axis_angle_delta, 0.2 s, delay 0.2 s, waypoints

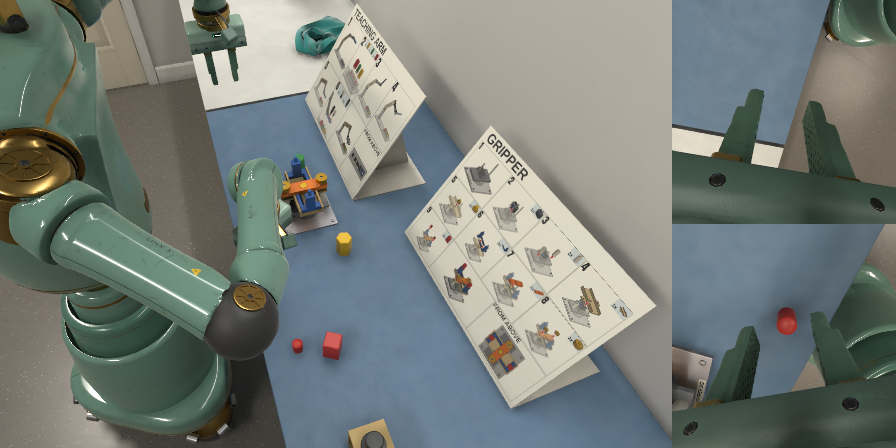R 366 -181 68, 0 -1 -100, -83 -56 1, 42. L 373 174 259, 0 1 -100, -100 0 0, 33. Base. Camera 316 -755 847, 20 61 -77, 95 -31 0

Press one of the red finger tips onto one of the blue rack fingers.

right position: -0.6 1.3 -3.5; rotation: 0.26 0.61 0.75 0.3
left position: 0.0 -0.1 0.0; rotation: -0.02 0.73 0.68 0.4
base: 0.0 0.0 0.0
